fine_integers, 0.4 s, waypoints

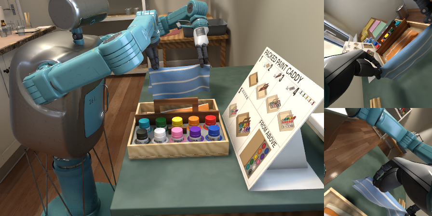R 405 98 183, 11 2 -99, -18 98 0, 0, tips 17 43 121, 21 58 124, 5 40 122. L 596 141 183, 12 2 -99, -18 98 0, 0, tips 16 -54 122, 21 -68 125, 5 -41 122. Base. Camera 654 -983 518, -19 89 -42, 98 18 -7
40511,9829,18252,-2721,30182,87,0,1686,4348,12052,2076,5825,12403,463,4028,12173,59609,14081,18277,-2688,30098,131,0,1618,-5407,12220,2113,-6760,12482,464,-4076,12194,0,0,0

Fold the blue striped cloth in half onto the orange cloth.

40512,9827,18252,-2720,30182,85,0,1576,4264,12084,2059,5617,12338,430,4227,12293,59607,14080,18283,-2688,30098,131,0,1590,-5933,11915,2068,-6045,12298,447,-4206,12267,0,8,0
